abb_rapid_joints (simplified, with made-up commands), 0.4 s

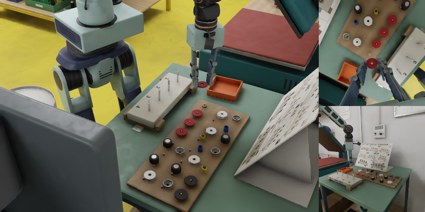R joints -31 33 -27 105 19 47 16, 507 86 110, 1 0 -100, -37 -93 0, 35. Torso joints 443. Base. Camera 1208 -640 771, -62 49 -61, 63 78 -1
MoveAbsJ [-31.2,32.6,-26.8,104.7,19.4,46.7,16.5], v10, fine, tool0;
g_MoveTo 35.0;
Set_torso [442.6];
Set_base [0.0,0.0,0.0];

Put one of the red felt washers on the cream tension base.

MoveAbsJ [-38.3,22.3,-30.7,119.7,16.6,41.9,18.8], v200, fine, tool0;
g_MoveTo 29.2;
